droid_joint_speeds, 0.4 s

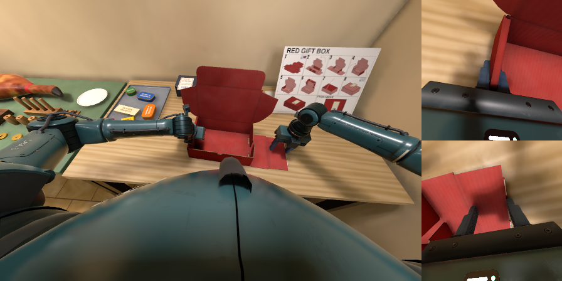R joints 60 51 -80 95 74 -75 46, 460 -248 16, 1 9 -100, -4 -99 -9, 57. L joints 58 39 -88 109 30 -72 77, 483 127 25, 52 -2 -85, -4 -100 0, 9. Torso joints 396. Base. Head 7 55. Camera 101 8 533, 58 7 -81, 12 -99 0

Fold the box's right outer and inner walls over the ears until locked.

[0.02, 0.01, 0.01, 0.04, 0.01, -0.03, 0.02, 0.49, 0.00, 0.00, 0.00, 0.00, 0.00, 0.00, 0.00, 0.93, 0.000, 0.000, 0.000, 0.000, 0.00, 0.00]
